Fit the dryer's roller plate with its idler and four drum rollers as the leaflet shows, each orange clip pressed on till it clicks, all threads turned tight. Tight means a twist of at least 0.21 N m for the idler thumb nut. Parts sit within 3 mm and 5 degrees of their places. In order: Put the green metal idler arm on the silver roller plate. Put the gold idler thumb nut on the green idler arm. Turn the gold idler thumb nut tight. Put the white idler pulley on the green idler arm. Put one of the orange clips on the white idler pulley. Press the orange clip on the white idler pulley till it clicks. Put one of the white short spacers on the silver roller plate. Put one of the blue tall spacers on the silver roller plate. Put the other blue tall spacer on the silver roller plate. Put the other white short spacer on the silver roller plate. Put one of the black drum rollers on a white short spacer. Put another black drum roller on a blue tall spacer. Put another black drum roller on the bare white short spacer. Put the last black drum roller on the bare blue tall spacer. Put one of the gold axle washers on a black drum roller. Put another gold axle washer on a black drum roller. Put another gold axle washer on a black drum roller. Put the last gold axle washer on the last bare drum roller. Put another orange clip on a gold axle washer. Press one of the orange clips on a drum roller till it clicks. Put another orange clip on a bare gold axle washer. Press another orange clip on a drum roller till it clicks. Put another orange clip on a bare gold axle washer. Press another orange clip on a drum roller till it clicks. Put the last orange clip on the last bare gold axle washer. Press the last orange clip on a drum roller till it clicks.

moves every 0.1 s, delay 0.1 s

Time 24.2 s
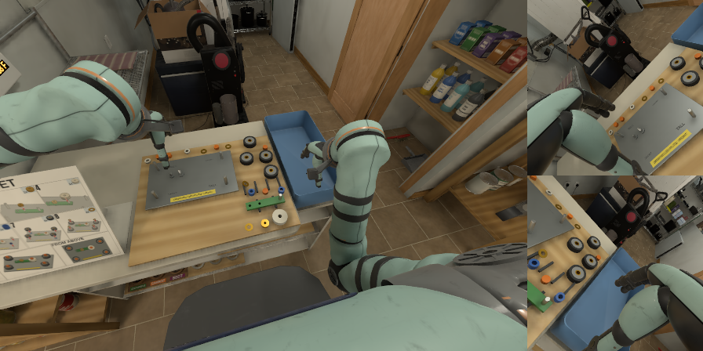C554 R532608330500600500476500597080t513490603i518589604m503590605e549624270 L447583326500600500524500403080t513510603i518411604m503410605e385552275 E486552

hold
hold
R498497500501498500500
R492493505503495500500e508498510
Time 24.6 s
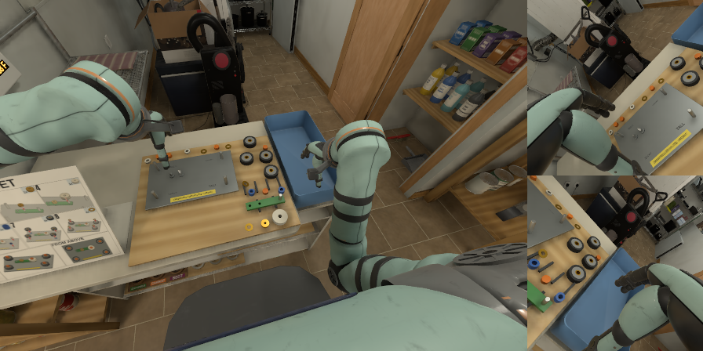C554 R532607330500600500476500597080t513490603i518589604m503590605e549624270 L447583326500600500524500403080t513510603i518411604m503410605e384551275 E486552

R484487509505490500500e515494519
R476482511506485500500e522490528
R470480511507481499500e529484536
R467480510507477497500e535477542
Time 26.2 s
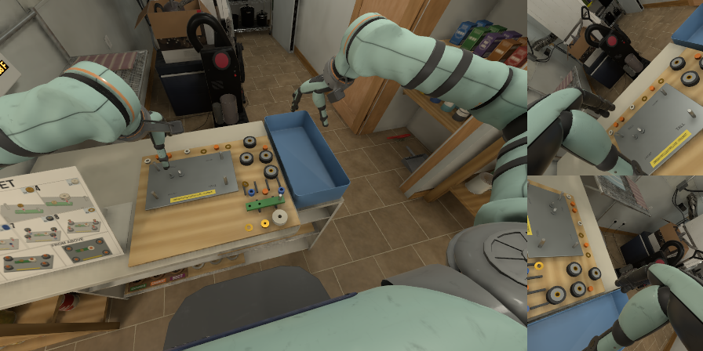C554 R532582356509600499434507575080t513490603i518589604m503590605e606550306 L447583326500600500524500403080t513510603i518411604m503410605e384552274 E486552

R526476512501510506500e514478482
R518482507501507505500e508483487
R509490504501504503500
hold
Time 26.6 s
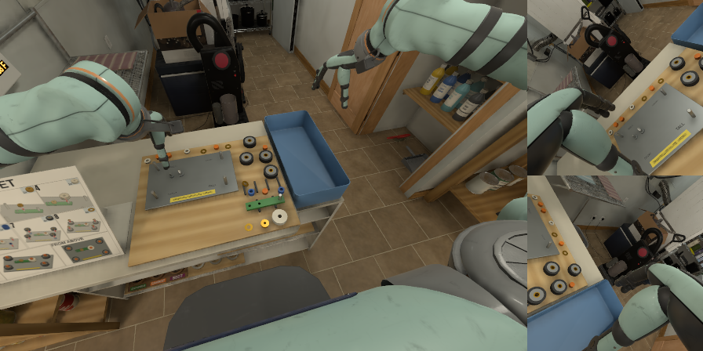C554 R542572362500600500444500583080t513490603i518589604m503590605e613537298 L447583326500600500524500403080t513510603i518411604m503410605e384551275 E486552

hold
hold
hold
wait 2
R499497498
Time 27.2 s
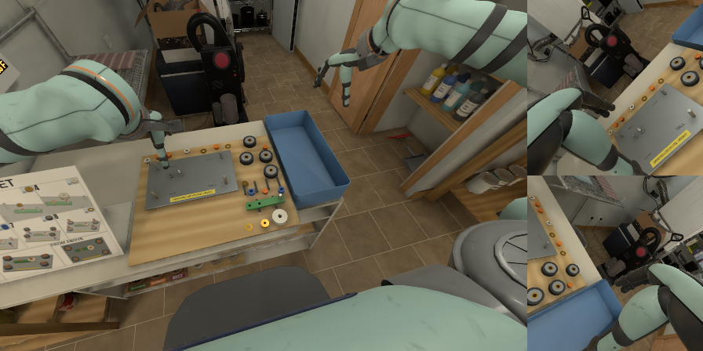C554 R542572362500600500445500583080t513490603i518589604m503590605e613537297 L447582326500600500524500403080t513510603i518411604m503410605e384551275 E486552

R499497497
hold
hold
L488495505500505500500t500499500i500501500m500501500
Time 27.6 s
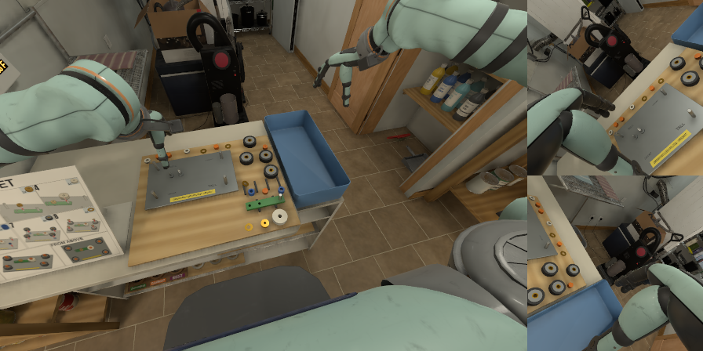C554 R542572361500600500445500583080t513490603i518589604m503590605e613537297 L447582326500600500524500403080t513510603i518411604m503410605e384551275 E486552

L476491512500510500500t500494501i500506501m500507500
L466486516500511500500t500489501i500511501m500512500
L460482519501511500500t500492501i500507501m500512500
L458481521501511500500t500494500i500505500m500505500
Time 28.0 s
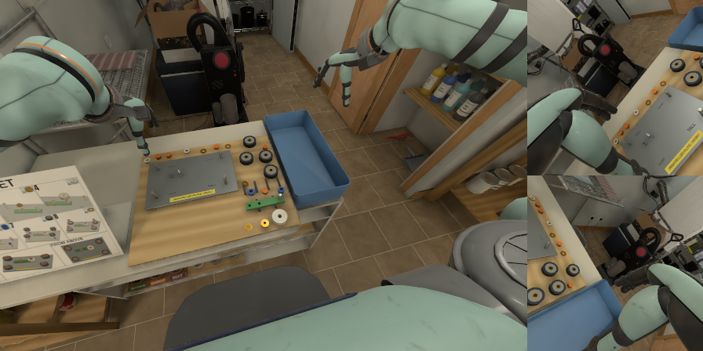C554 R542572361500600500445500583080t513490603i518589604m503590605e613537297 L436578332500600499510499401071t513503604i518419605m503419605e380554269 E486552

L460482521501511500500t500499500i500501500m500499500
L468487517501512500500t500489501i500507501m500502500
L477493511501511501500t500498500i500501500
L489497505501506501500t500493500i500504500m500503500
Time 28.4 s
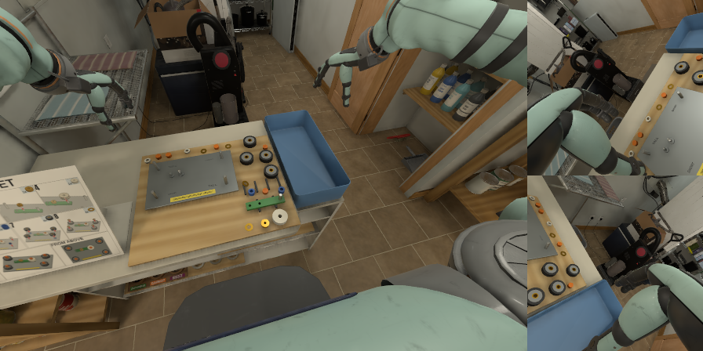C554 R542572361500600500445500583080t513490603i518589604m503590605e613537297 L420572341501600500492500400060t513496605i518424606m503422605e376556264 E486552

L497498500t501483499i500511500m500506500
Lt500500499i500499500m500501500
L501499498500500500500t500506500i500497500m500499500
Li500494499
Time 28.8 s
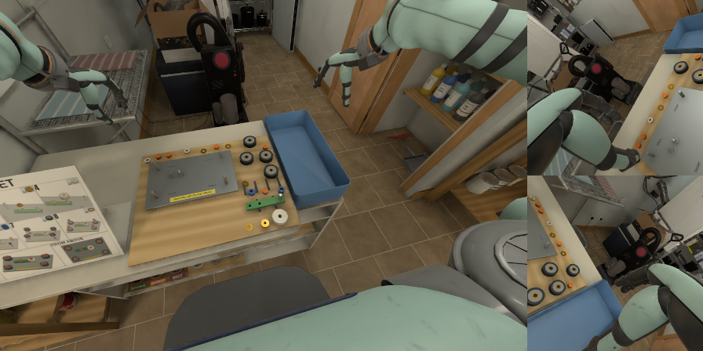C554 R542572361500600500445500583080t513490603i518589604m503590605e613537297 L418571342500600500489500401048t513488605i518428606m504426605e376557263 E486552

L500499499
R500501499 L500501499
R500506499e499510502 L500506499e499504501
R500512499e499517503 L500512499e498506500
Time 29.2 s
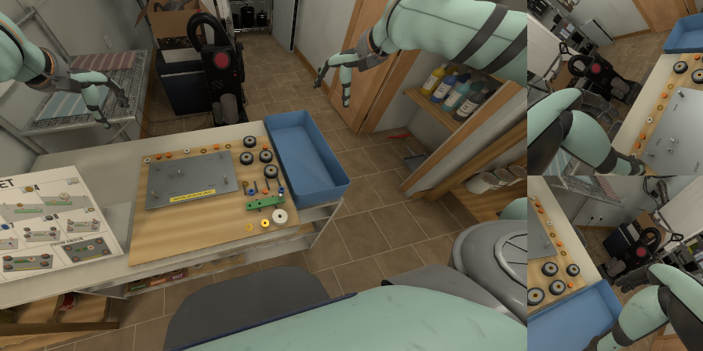C554 R542572361500600500445500583080t513490603i518589604m503590605e613537297 L419572342500600500489500401060t513497605i518425605m503424605e376557263 E486552

R500516499e500520503 L500516499e497510500
R500518500e500520503 L500518500500500500500e497512500
R500522499e500521503 L499522499e497515501
R500520499e500520503 L500520499e497515501
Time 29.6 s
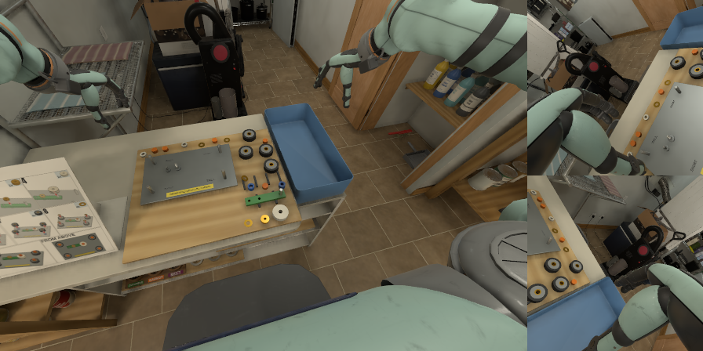C555 R543574360500600500445500583080t513490603i518589604m503590605e614537296 L419574340500600500489500401060t513497605i518425605m503424605e375553260 E486552

R499516499e499519503 L500516499e497515502
R500517499e499520504 L500517499e497516503
R500521499e500523504 L500521499499500500500e497519503
R500519499499500500500e500521504 L499519499e497517503
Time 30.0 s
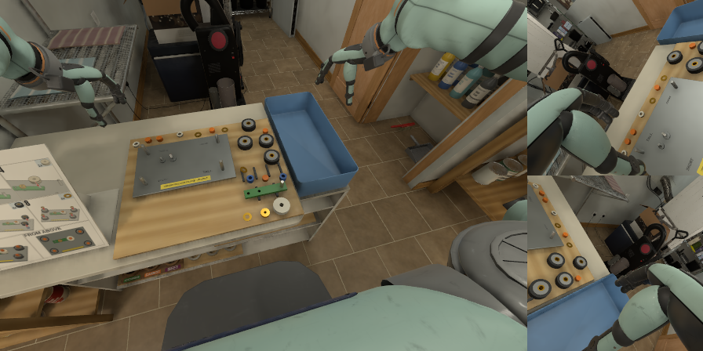C557 R543573356500600500445500583080t513490603i518589604m503590605e616536293 L420573337500600500489500401060t513497605i518425605m503424605e374550257 E486552

R500518499e500520504 L500518499e497517502
R500516498e500518503 L500516499e497516502
R500515498e500516503 L500515498e497515502
R500515499e500517503 L500515498e497516503
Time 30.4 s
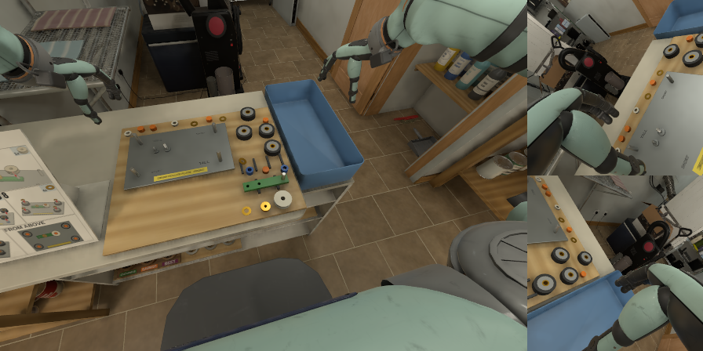C559 R544573352500600499445501584080t513490603i518589604m503590605e617536290 L421573333500600499489499401060t513497605i518425605m503424605e374548254 E486552

R500517499e500519504 L500517499e497517503
R500516499e500518504 L500516499e497516503
R500515499e500517503 L500515499e497515503
R500516499e500518503 L500516499e497516503
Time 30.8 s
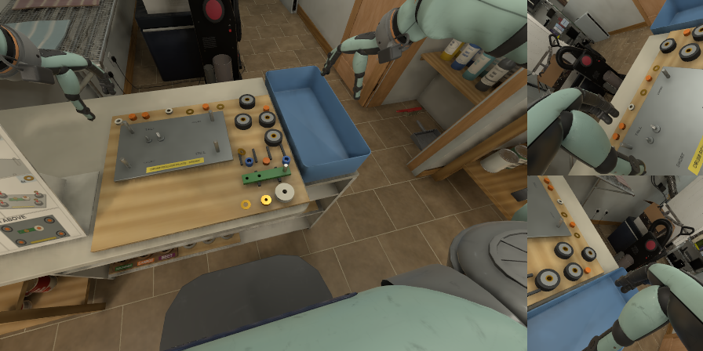C561 R546572348500600499445501584080t513490603i518589604m503590605e619534286 L422571329500600499489499401060t513497605i518425605m503424605e373546251 E486552

R500516499e500517503 L500516499e497516503
R500515499e500516503 L500516499e497516503
R500515498e500516503 L500515499e497515503
R500513498e500515503 L500513499e497514503
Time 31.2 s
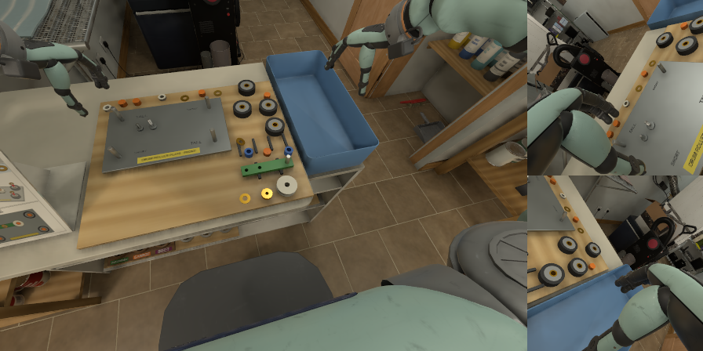C563 R547570343500600499445501584080t513490603i518589604m503590605e620532282 L423570324500600499489499401060t513497605i518425605m503424605e373544247 E486552

R500512499e499515503 L500512498e497514504
R500516499e499518503 L500516498e496517504
R500519499e500520503 L500519499e496520504
R500516499e500517502 L500516499e497517503
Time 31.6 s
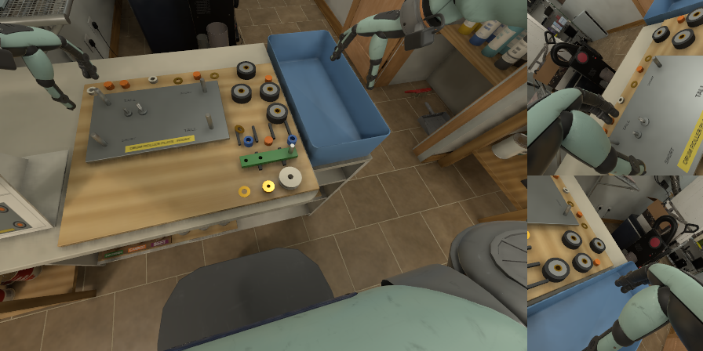C565 R548567338500600499445501584080t513490603i518589604m503590605e622528276 L425567319500600499488499401060t513497605i518425605m503424605e373540243 E486552

R500513498e500514501 L500513498e497514503
R501511497e499515501 L500511497e497515504
R501508497501500500500e499515501 L500508498e497514505
R500504498e499510501 L500503499501500500500e498507502
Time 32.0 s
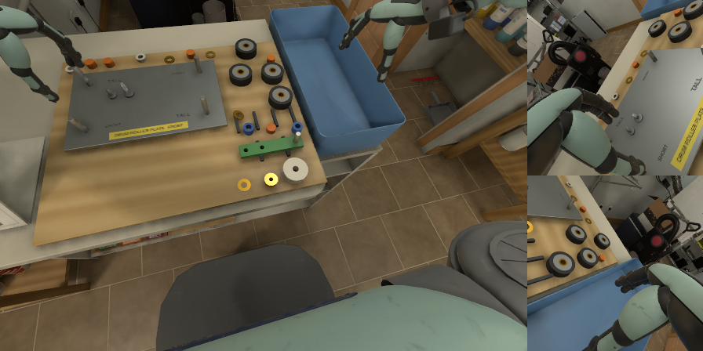C568 R550563331500600499446501584080t513490603i518589604m503590605e623523270 L426563313500600499488499401060t513497605i518425605m503424605e372536239 E486552

R500499498 L501499498
hold
L500499498
hold
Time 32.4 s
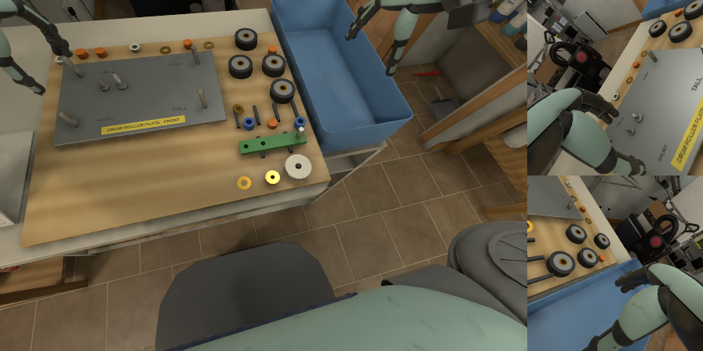C569 R550560329500600500446500584080t513490603i518589604m503590605e624522267 L427560311500600500488500401060t513497605i518425605m503424605e372534237 E486552

hold
E504498
E523489
E551475
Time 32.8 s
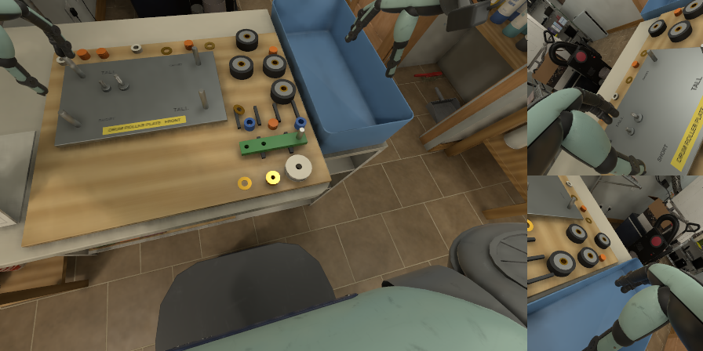C568 R551560329500600500447500585080t513490603i518589604m503590605e624522266 L428560312500600500487500401060t513497605i518425605m503424605e372534238 E487552

E573464
E576463
E557472
hold
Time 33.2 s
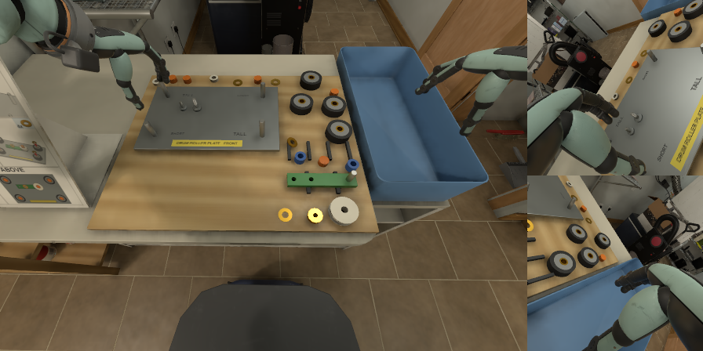C561 R577563308500600500472500596080t513490603i518589604m503590605e629524228 L453562326500600500460500408060t513497605i518425605m503424605e379536270 E503544

hold
hold
hold
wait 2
L511500493500498500500t500501500i500502500m500501500
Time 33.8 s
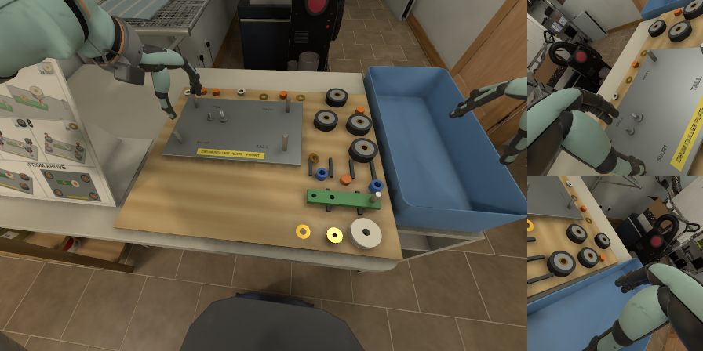C559 R582563302500600500479500598080t513490603i518589604m503590605e629525218 L460563328500600500454500411060t513497605i518425605m503424605e383537278 E507542

L524501487500496500500t500497500i500506500m500505500
L534503483500495500500
L541506479500495500500i500505500m500505500
L543508478500495500500t500497500i500503500m500504500
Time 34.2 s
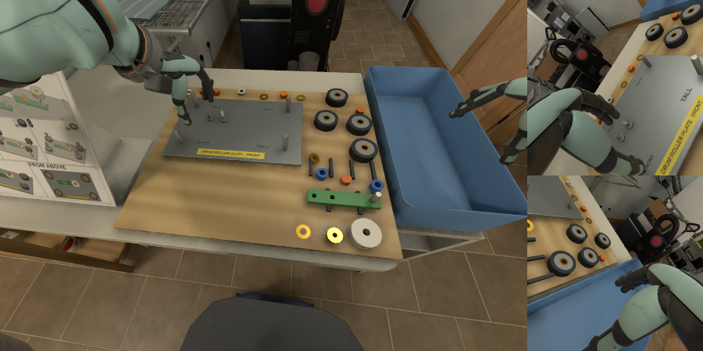C559 R582563302500600500479500598080t513490603i518589604m503590605e629525218 L469565324500600500459500409054t513495605i518429605m503428605e389537285 E507542

L542510478500495499500t500497500
L542510477500495499500
L542510477500495500500t500497500
L542511478500495500500t500499500i500502500m500501500
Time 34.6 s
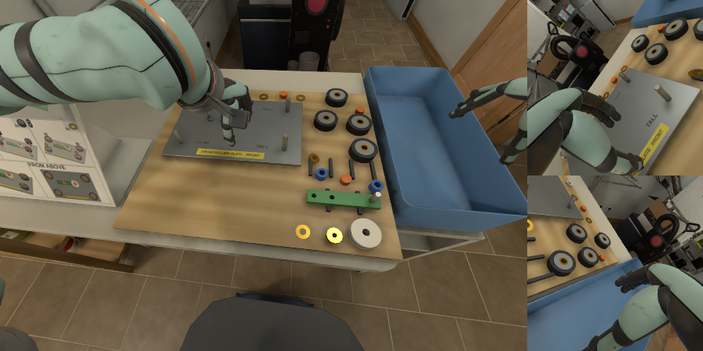C559 R582563302500600500479500598080t513490603i518589604m503590605e629525218 L488569314500600500466500406048t513492605i518432605m504431605e406534296 E507542

L542511478500495499500t500490499i500507499m500504499
L542511478500495499500t500500499i500501500m500501500e554495512
L541511478500495499500t500499500i500498500m500499500e554497508
L541510478500495499500e554497503
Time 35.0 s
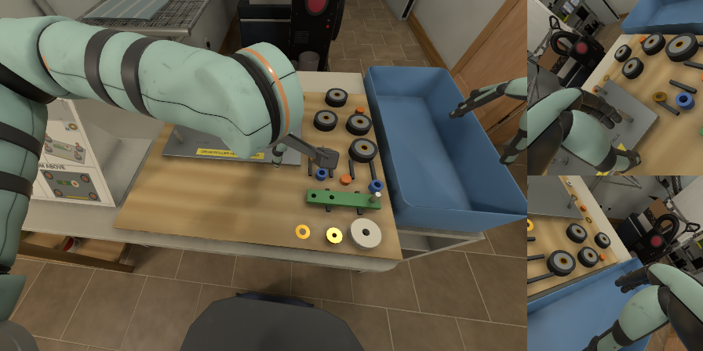C559 R582563302500600500479500598080t513490603i518589604m503590605e629525218 L507575305499600500474500404039t513487604i518436605m504434605e429530304 E507542

L541510478500495499500
L541510478500495499500
L540509478500495499500
L531506482500496499500
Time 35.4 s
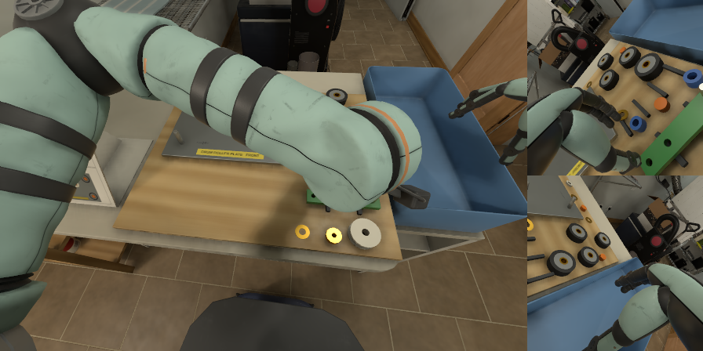C559 R582564302500600500479500598080t513490603i518589604m503590605e629525218 L526580295499600500482500402044t513489605i518432605m504432605e454526303 E507542

L520502488500496499500e525503493
L510500494e513505497
hold
hold
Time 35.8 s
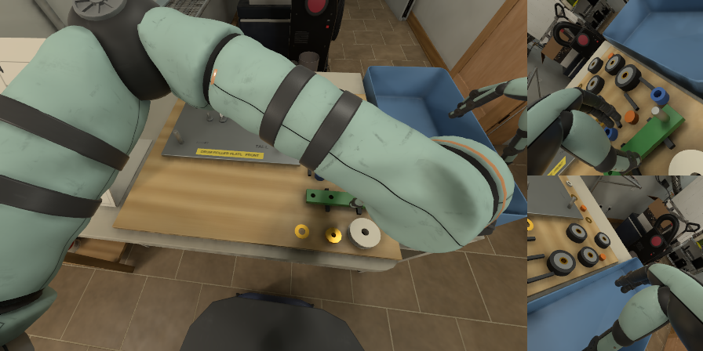C559 R582563302500600500479500598080t513490603i518589604m503590605e628525219 L536582290500600500488500401044t513489605i518432605m504432605e467525299 E507542

hold
hold
hold
L498497499
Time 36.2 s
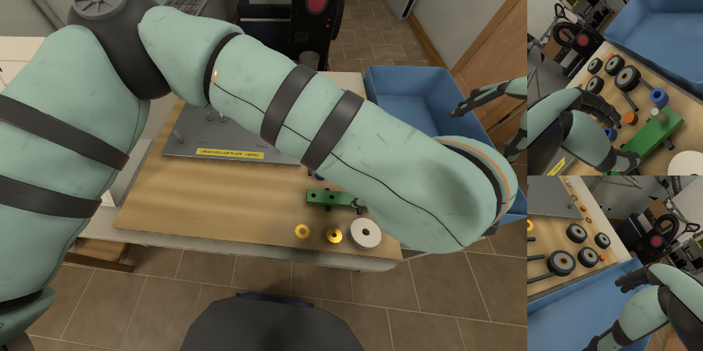C559 R582563302500600500479500598080t513490603i518589604m503590605e629525218 L536582290500600500487500401044t513489605i518432605m504432605e467525299 E507542

hold
hold
hold
L499509499t500495500i500505500m500505500
L498519499
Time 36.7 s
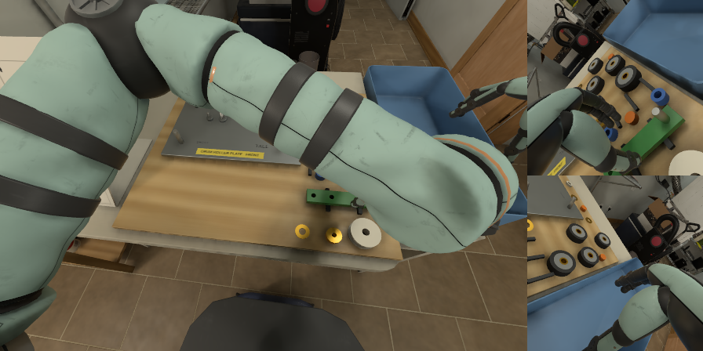C559 R582563302500600500479500598080t513490603i518589604m503590605e629525218 L536582290500600500487500401044t513489605i518432605m504432605e467525299 E507542

L498519499t500495500m500505500
L499516499t500495499i500504500m500505500
L499511499i500504500m500505500
L499507499t500496500i500504500m500505500
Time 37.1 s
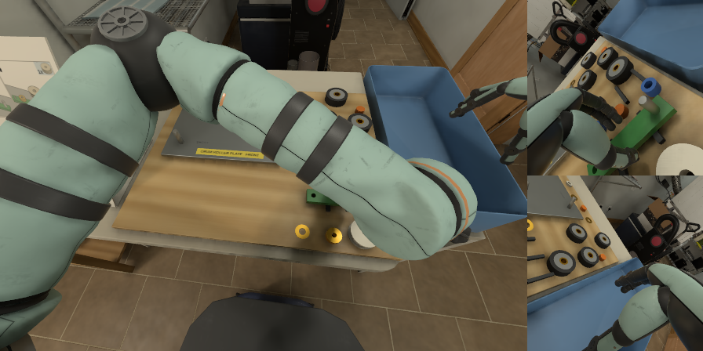C559 R582563302500600500479500598080t513490603i518589604m503590605e629525218 L536590290500600500487500401034t513484605i518437605m504437605e468530299 E507542

L499503499t499497500i500504500m500505500
Lt499497500i500504500m500505500
Lt500501500i500504500m500499500
Lt500499500i500499500m500501500
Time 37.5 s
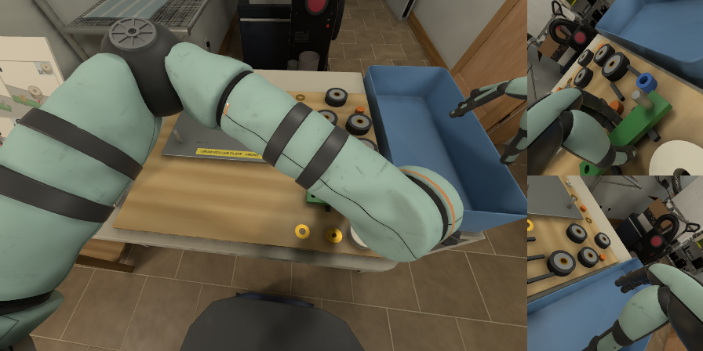C559 R582563302500600500479500598080t513490603i518589604m503590605e629525218 L536593290500600500487500401026t513481604i518442605m504442605e468532300 E507542

Lt501492498i500503499m500502499
Lt501486496i500506498m500505498
Lt501483496i500510498m500506498
Lt501485496
Lm500506498
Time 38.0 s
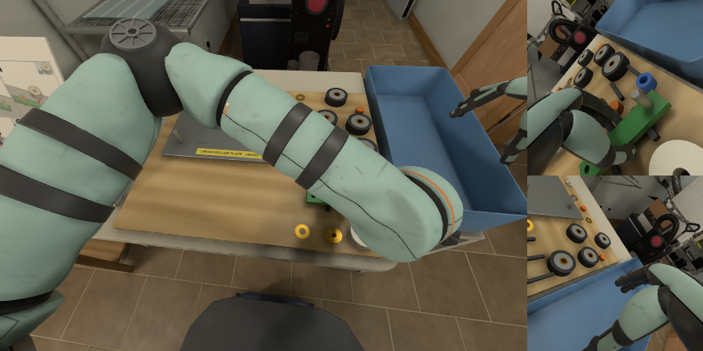C559 R582563302500600500479500598080t513490603i518589604m503590605e629525218 L536593290500600500487500401023t513479604i518443605m503443605e468532300 E507542

Li499510497
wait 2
L497491501500499500500
L494484504e494495501
L487478511500496500500e485490503
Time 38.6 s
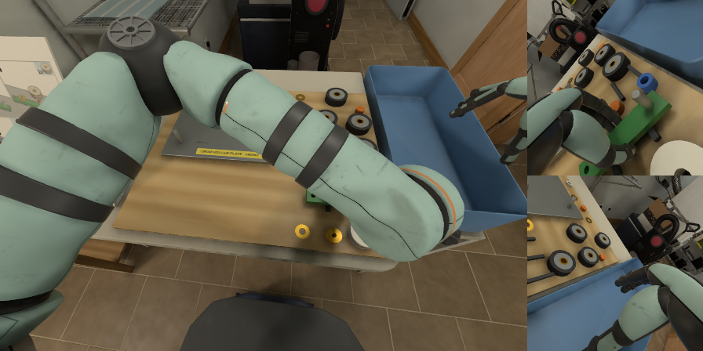C559 R582563302500600500479500598080t513490603i518589604m503590605e628525218 L536591290500600500488500401023t513479604i517443605m503443605e468531299 E507542

L478475520500492500500e477485504
L471476528500490500500e470486505
L467480533500490500500e464491506
L464483536500490501500e463495505
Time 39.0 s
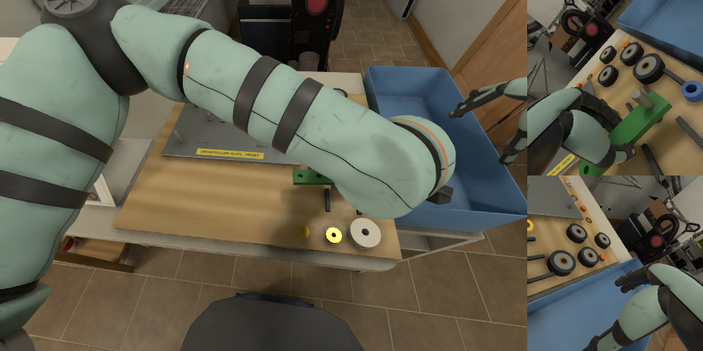C559 R582563302500600500479500598080t513490603i518589604m503590605e629525219 L527582299500600500498500400023t513479604i517443605m503443605e458525301 E507542

L463487537500490501500
L463491537501490500500
L462494538501490500500
L462498538500490501500
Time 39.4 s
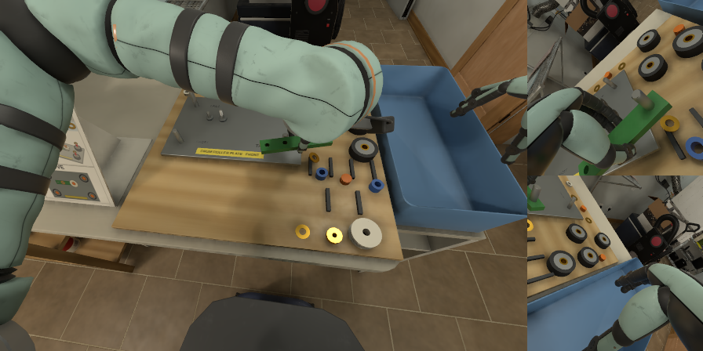C559 R582563302500600500479500598080t513490603i518589604m503590605e629525218 L512577315500600500513500401023t513479604i517443605m503443605e441523303 E507542

L463503536500490501500e471513500
L466511534501491500500e476520501
L470517529501491500500e482520501
L481519518501490500500
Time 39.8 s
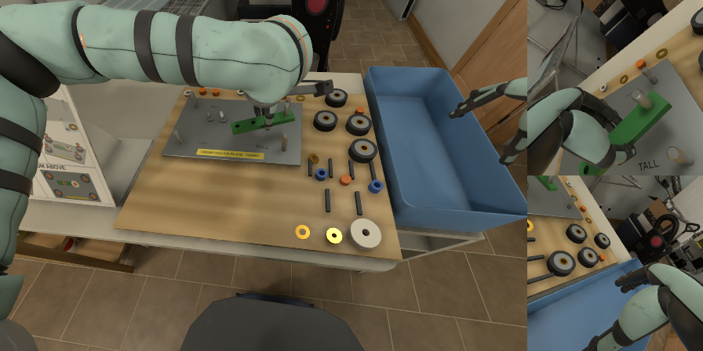C559 R582564302500600500479500598080t513490603i518589604m503590605e629525218 L496579332500600499528499404023t513479604i517443605m503443605e428529303 E507542

L491516507501491500500t500485496
L497509501501495501500
L499501499500498500500
hold
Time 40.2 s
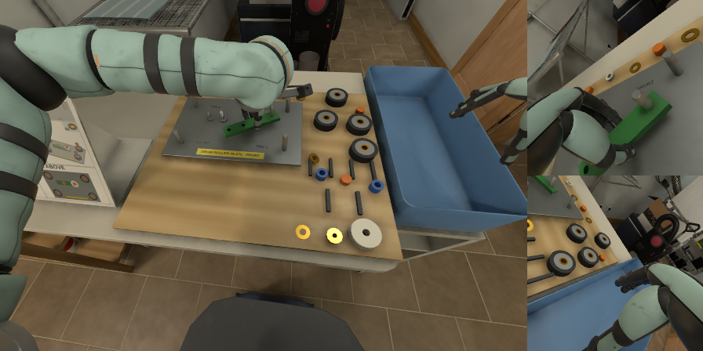C559 R582563302500600500479500598080t513490603i518589604m503590605e629525218 L491586337500600500539500408023t513479604i517443605m503443605e426532303 E507542

hold
L500504500
L500510500
L500509499
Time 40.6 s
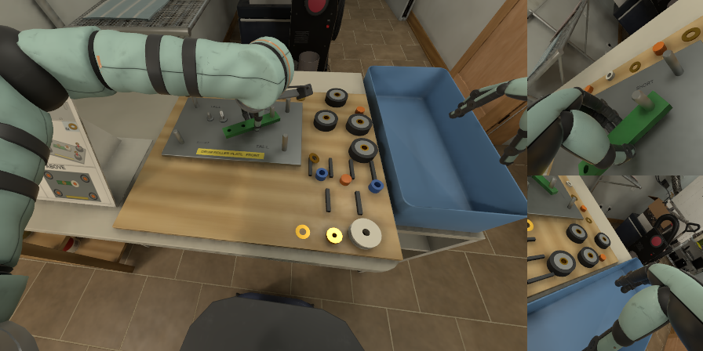C559 R582563302500600500479500598080t513490603i518589604m503590605e629525218 L491588338500600500540500408023t512479604i517443605m503443605e427533304 E507542

L499506498
L499503498
L499501499
L499500499
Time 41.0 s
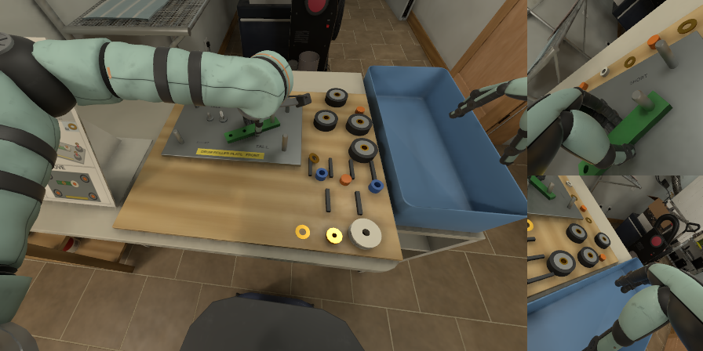C559 R582563302500600500479500598080t513490603i518589604m503590605e629525218 L491591338500600500539500408023t512479604i517443605m503443605e427535304 E507542

hold
hold
R487499504500499500500t500505501i500495501m500494500 Lt500492498i500505499m500503499
R473499509500498500500t500511501i500489501m500489500 Lt500499500i500500501m500500501
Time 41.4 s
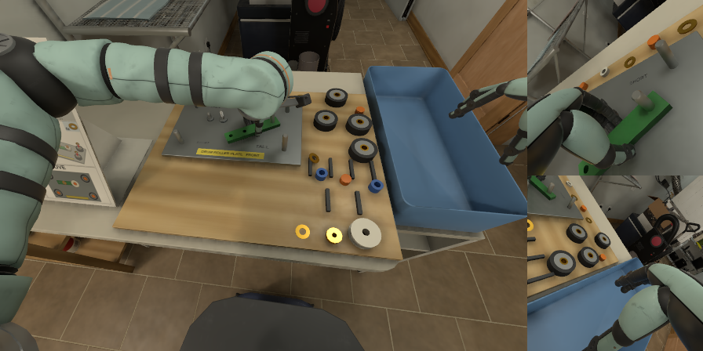C559 R581563303500600500479500598080t513490603i518589604m503590605e629525218 L491591338500600500540500408023t512479604i517443605m503443605e427536304 E507542

R463501513500498500500i500488501m500488500 L499499500t500501500i500499500m500499500
R455502516500497500500t500512500i500488500m500488500 L499497499t500501500i500498500m500498500
R452503517t500512500i500489500m500488500 L496490498t500501500i500497500m500497500
R452503516501498500500t500506500i500497500m500498500 L492480496500502500500t500502500i500497500m500497500
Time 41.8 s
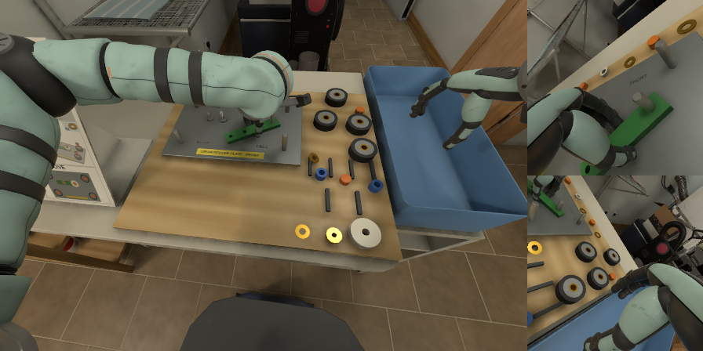C559 R564565309500600499475501597059t513503604i518574606m503575605e628537238 L491591338500600500539500408027t512481604i517442605m503441605e427535304 E507542

R452503515501497500500t501519498i500489499m500494499 L485471491500506500500t500507500i500493500m500493500
R452503515501497500500t500503500i500498500m500497500 L479465486500509500500i500493500m500493500
R452504515501498500500t500513499i500491499m500493499 L473464483500511500500
R452506515501498500500t499495500i500502500m500499500 L469465482500511500500
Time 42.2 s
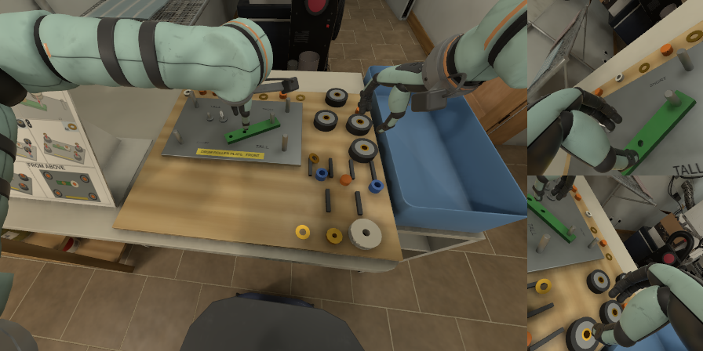C559 R543567317500600500471501596040t513515604i518566605m503569605e617542260 L484578333500600500530500405039t512487604i517435605m503435605e418529301 E507542

R453507516501497501500t500495500 L467466482500511500500
R454507516500497501500 L466467481499511500500e461495475
R454507516500498500500 L466468480499511501500
R454509516501498500500i500501500 L465468479499512501500
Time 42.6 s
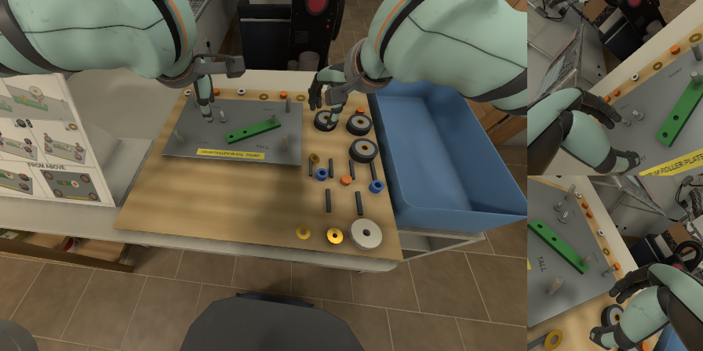C559 R523570325501600499468501595044t513511604i518567605m503568605e601544276 L469564326500600501513501401042t512488604i517434605m503433605e400524290 E507542

R455510516501498501500 L465469479499512500500
R456511516501498501500e459515517 L465470479499511500500
R457513516501497501500 L464471479500511500500
R459515515 L464472479500511500500
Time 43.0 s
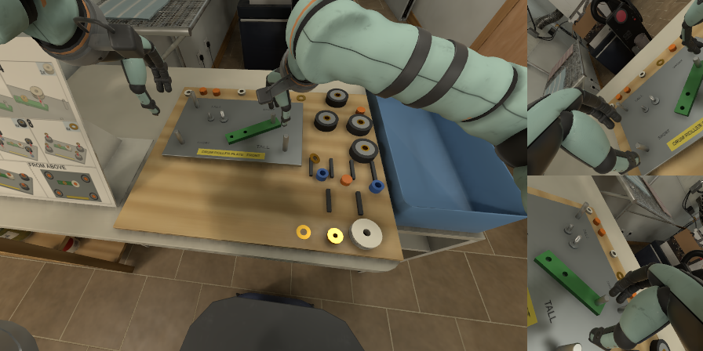C559 R503576332501600499465501594045t513510604i518568605m503568605e582547286 L454551317500600500495500400042t512488604i517434605m503433605e384521273 E507542

R469513511501498501500 L463473478499511501500
R481511507501497501500 L465474478499512501500
R492506504 L473481482500512500500
L481490488500510500500
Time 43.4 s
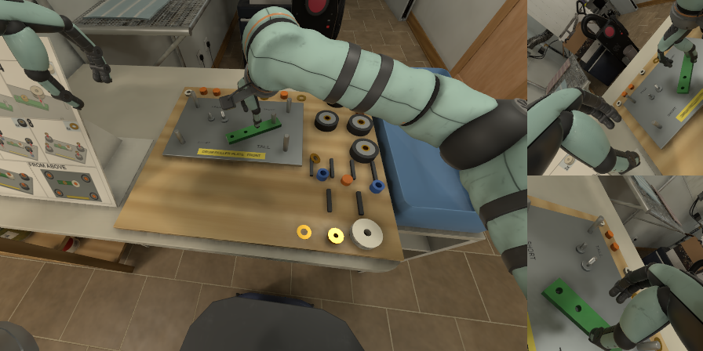C559 R490581337501600500461501592045t513510604i518568605m503568605e568551290 L438541308500600501477501403042t512488604i517434605m503433605e373519250 E507542

R502499500 L490495494499506500500
hold
hold
hold
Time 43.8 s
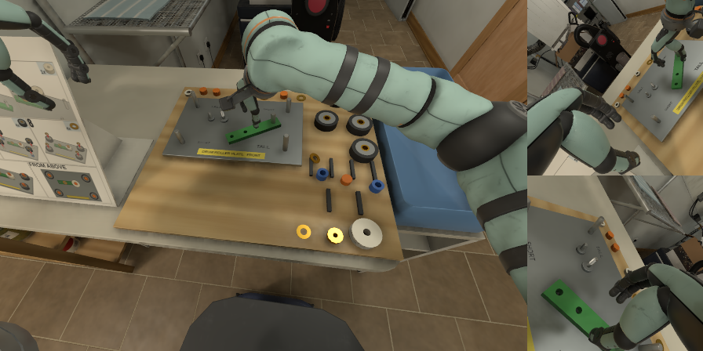C559 R490582337500600500461500592045t513510604i518568605m503568605e568552290 L434540306501600500470500405042t512488604i517434605m503433605e371519241 E507542

hold
hold
R502498499
R503498499 L502499498
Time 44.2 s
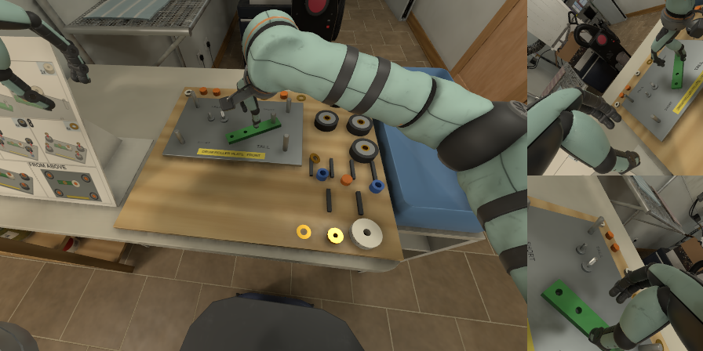C559 R490582337500600500461500592045t513510604i518568605m503568605e568552290 L434539306501600500470500405042t512488604i517434605m503433605e371519241 E507542

hold
hold
hold
R501508498t500506500i500495500m500496500
R501518497
